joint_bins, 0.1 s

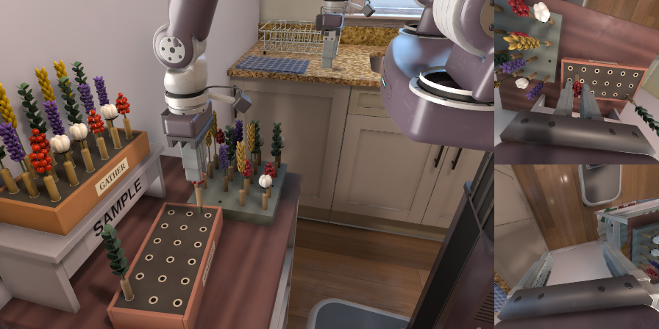R joints 27 7 30 127 0 16 -27, 285 -300 247, 0 0 -100, 0 100 0, 94. L joints 8 41 16 100 1 23 -2, 449 239 173, -1 -1 -100, -11 99 -1, 18. Torso joints 913. Base. Camera 196 694 511, 27 -80 -54, -95 -32 -1

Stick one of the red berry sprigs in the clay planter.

128 128 128 128 128 128 128 255 139 130 127 124 130 131 117 42 128 128 128 128
